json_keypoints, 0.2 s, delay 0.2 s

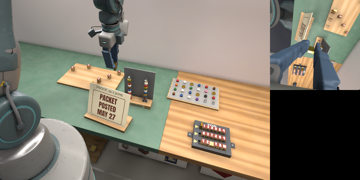R 420 -205 260, 5 0 -100, 95 -30 5, 18. Base. Camera -249 -298 686, 76 0 -65, 2 -100 2
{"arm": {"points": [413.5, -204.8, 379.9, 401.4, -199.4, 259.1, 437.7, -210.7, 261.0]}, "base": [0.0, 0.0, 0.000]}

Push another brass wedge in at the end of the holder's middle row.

{"arm": {"points": [337.9, -299.7, 361.2, 330.7, -296.7, 240.2, 363.1, -306.8, 242.9]}, "base": [0.1, -0.2, 0.000]}
